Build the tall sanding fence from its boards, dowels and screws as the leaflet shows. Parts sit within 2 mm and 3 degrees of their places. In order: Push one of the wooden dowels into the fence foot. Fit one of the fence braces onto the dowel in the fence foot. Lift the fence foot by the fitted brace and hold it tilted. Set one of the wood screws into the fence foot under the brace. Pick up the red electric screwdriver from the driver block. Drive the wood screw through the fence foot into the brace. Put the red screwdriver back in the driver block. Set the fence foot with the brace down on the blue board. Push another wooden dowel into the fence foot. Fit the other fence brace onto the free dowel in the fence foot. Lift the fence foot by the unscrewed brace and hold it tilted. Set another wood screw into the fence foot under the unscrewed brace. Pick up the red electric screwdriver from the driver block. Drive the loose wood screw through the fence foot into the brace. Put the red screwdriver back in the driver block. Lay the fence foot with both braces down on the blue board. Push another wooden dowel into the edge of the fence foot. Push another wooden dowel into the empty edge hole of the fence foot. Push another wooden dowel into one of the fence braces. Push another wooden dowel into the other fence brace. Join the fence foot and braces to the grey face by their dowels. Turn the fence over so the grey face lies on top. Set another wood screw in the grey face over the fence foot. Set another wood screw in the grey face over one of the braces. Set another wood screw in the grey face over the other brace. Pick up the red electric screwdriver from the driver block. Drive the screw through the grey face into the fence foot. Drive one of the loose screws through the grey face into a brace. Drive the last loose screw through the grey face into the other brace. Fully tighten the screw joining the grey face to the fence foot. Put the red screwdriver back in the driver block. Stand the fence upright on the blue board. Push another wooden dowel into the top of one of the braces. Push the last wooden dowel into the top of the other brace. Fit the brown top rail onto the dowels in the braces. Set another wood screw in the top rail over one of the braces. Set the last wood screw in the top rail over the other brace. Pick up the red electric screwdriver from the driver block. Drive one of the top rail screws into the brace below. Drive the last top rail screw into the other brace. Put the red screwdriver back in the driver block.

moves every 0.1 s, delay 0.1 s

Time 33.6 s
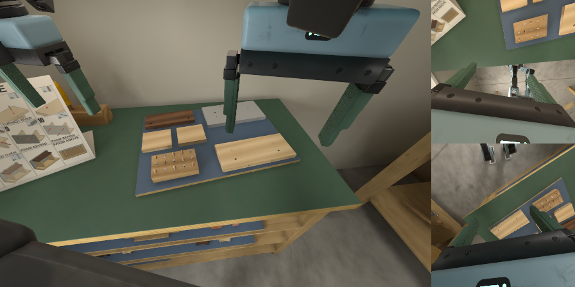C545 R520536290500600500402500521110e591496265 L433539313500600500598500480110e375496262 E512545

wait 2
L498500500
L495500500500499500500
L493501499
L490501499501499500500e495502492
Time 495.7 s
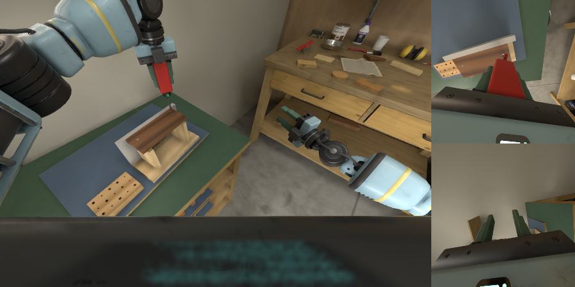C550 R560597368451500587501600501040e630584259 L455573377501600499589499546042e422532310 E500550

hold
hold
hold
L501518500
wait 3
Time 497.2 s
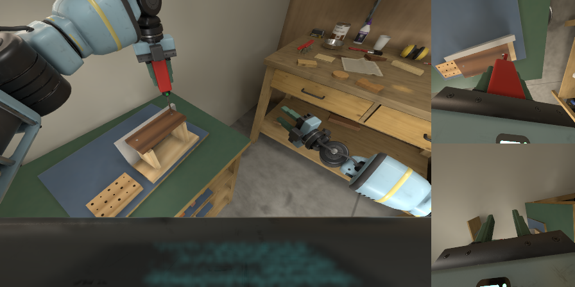C550 R560597367451500587501600501040e630584257 L455571376502600497590499544042e423530308 E500550

L500471475
L499478467
L499484466e470491489
L500491477e481492492
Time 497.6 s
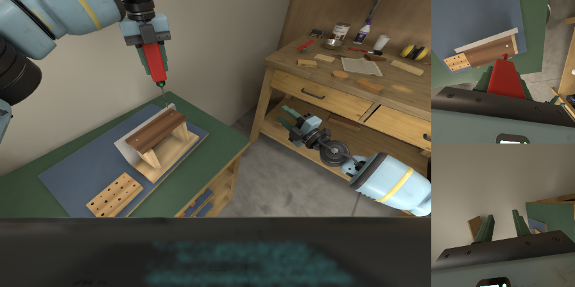C550 R560597368451500587501600501040e630584258 L455557368502600498590499544042e415524306 E500550

hold
hold
hold
hold
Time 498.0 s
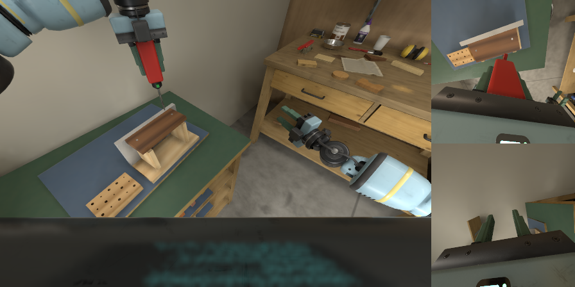C550 R560597368451500587501600501040e630583257 L455554361502600498590499544042e410521304 E500550

hold
hold
L500502500
hold
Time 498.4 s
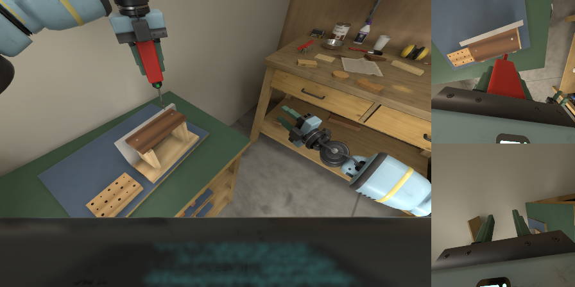C550 R560597368451500587501600501040e630583258 L455554362502600498590499544042e410521304 E500550

hold
hold
hold
B497503500
B491508500
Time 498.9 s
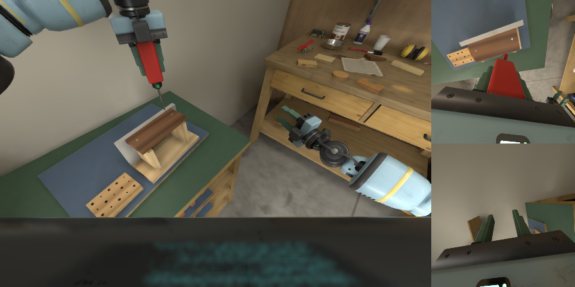C550 R560597368451500587501600501040e630584258 L455555361502600498590499544042e410522304 E500550

B484514500
B479520499
B474525499
B469529499
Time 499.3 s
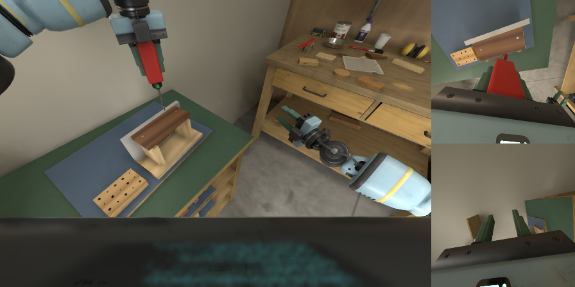C550 R560597368451500587501600501040e630584257 L455555361502600497590499544042e410522303 E500550

B465531500
L499499499 B463534500
B462535499
B461536499
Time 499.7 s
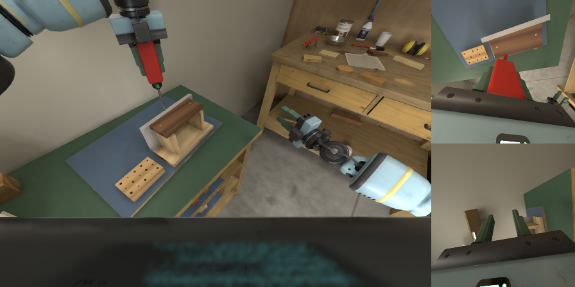C550 R560597368451500587501600501040e630584257 L455555362502600497590499544042e410522304 E500550

B462535499
B464534500
B466531500
B469528499
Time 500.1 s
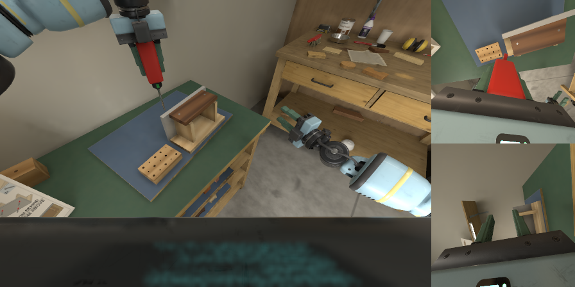C550 R560597368451500587501600501040e630584258 L455555362502600498590499544042e410522304 E500550

B474524499
B480519500
B485514500
B491508500
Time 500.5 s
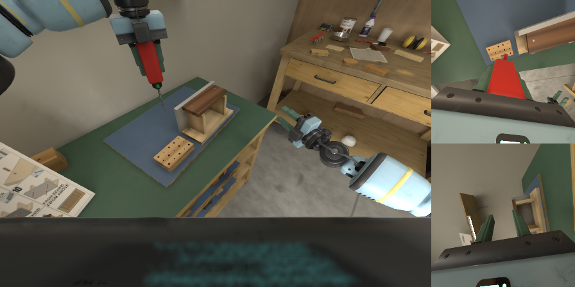C550 R560597368451500587501600501040e631584258 L455555362502600498590499544042e411522304 E500550

hold
hold
hold
hold
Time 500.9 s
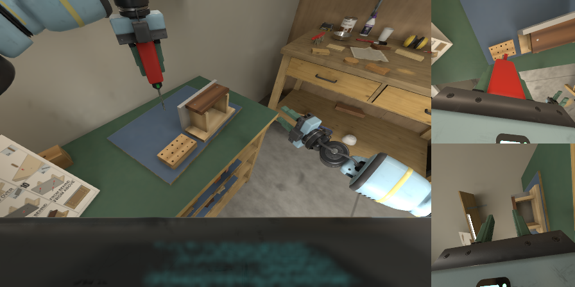C550 R560597368451500587501600501040e630584258 L455555362502600498590499544042e410522304 E500550

hold
hold
hold
hold
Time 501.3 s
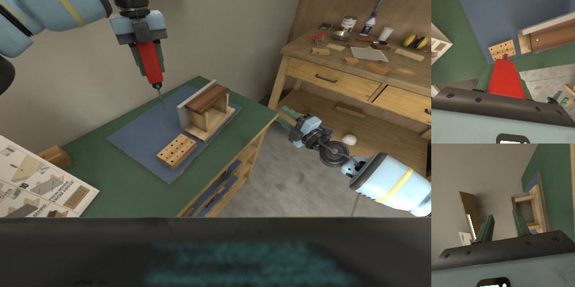C550 R560597368451500587501600501040e630584258 L455555362502600498590499544042e410522304 E500550

R500500500 L488512489500491500500
L474524479501483501500
L460528481501485501500
L455525489500492500500
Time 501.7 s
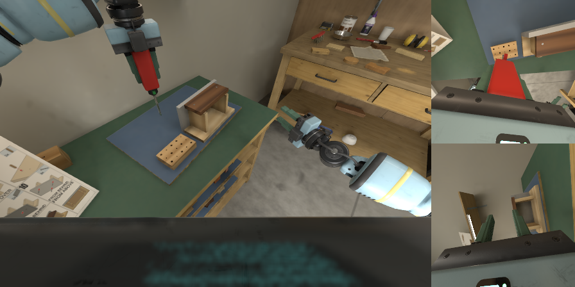C550 R560597368451500587501600501040e630584257 L449560357501600499584500555042e401525301 E500550

L453523494499495500500
L453522495500496500500e468511480
L453521495500497500500e471510479
L452521495500498500500e474511480
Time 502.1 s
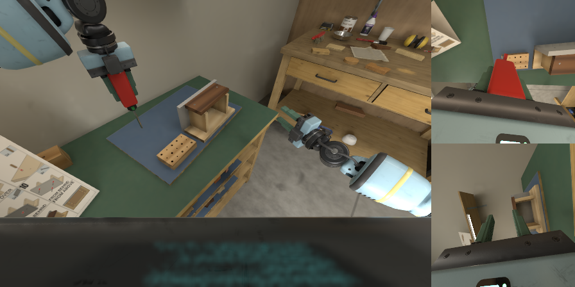C550 R560597367451500587501600501040e630583257 L430571354501600499578500563042e386531293 E500550

L452521496500497500500e477511480
L452523496500497501500e479511480
L453520497500497501500e481509480
L452521495499497500500e483509481
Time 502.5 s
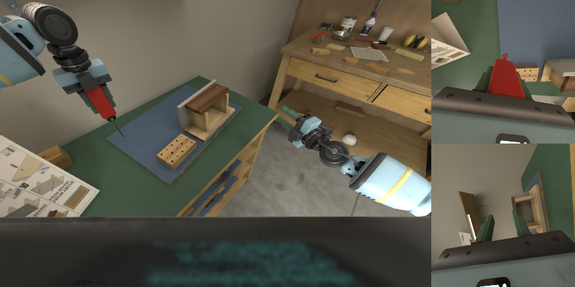C550 R560597368451500587501600501040e630584258 L409581352501600500575499566042e376536284 E500550

L451517495500497500500
L450512494
L449508492500498500500
L448503491500498500500
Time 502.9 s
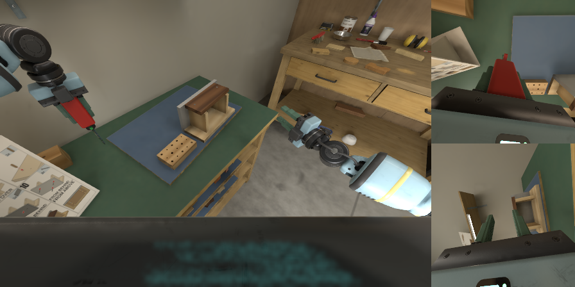C550 R560597368451500587501600501040e630584258 L388589350501600499573500569042e369540276 E500550

L449498491
L449496490500499501500
L449494490e494496489
L449493490500499501500e496495492
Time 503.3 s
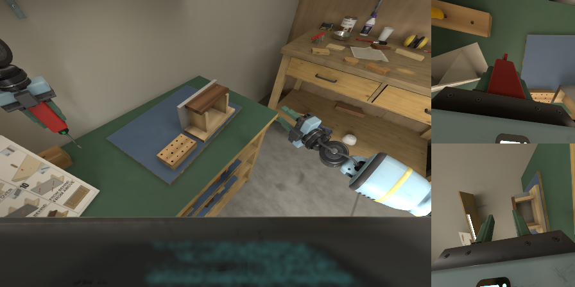C550 R560597368451500587501600501040e630584258 L365589345501600499571500570042e365541270 E500550

L449492490e498496496
L450495490500499500500e500498500
L455504491e502501503
L464512492500499501500e501503504
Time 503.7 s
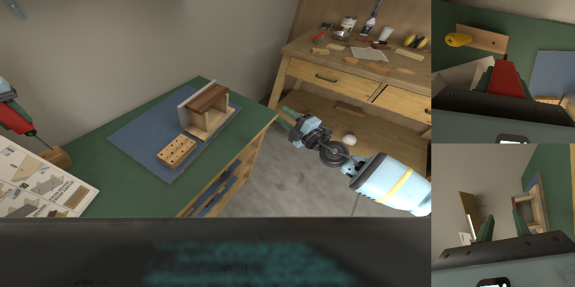C550 R560597368451500587501600501040e630584258 L343587341501600500570499571042e363539268 E500550

L480510496
L494505499
hold
L501499500
